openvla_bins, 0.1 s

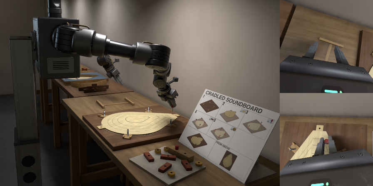R 191 66 1606, 40 67 63, 71 20 -67, 14. L -144 -81 2003, 49 71 51, 51 24 -82, 56. Base. Camera 593, 4 -97 -26

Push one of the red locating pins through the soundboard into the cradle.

131 129 142 128 124 127 0 128 128 128 128 128 128 129 128 128 128
